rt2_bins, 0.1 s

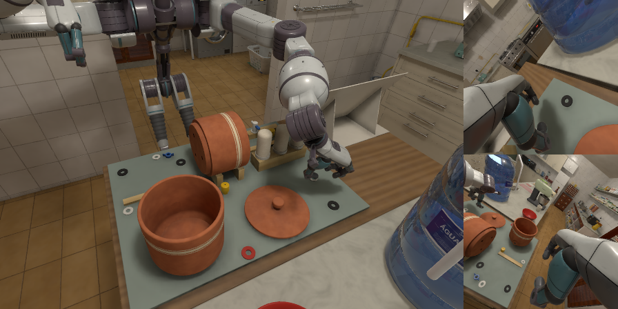R 535 -334 400, 1 -1 -100, 100 0 1, 29, tips 24 24 133, 25 92 135, 9 54 93. L 927 254 82, -18 6 -98, -35 -94 1, 28, tips 24 -24 133, 25 -92 135, 9 -54 93. Base. Camera 1314 -276 656, -68 35 -64, 44 90 2

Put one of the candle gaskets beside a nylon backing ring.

0 128 128 128 128 128 128 194 128 128 128 128 128 128 128 128 128 141 129 125 124 120 126 193 128 128 128 128 128 128 128 128 128 128 128 128
